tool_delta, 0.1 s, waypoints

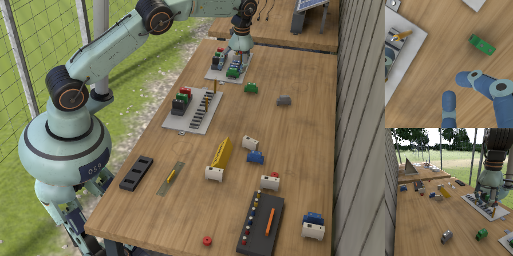R 186 798 1450, 1 100 0, 98 -1 -21, 59, tips 0 -77 147, 15 9 146, -15 9 147. Base. Camera 935, 0 60 80, 100 0 0

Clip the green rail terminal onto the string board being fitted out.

R500499500500500500499i500500500m500500500 B520530500
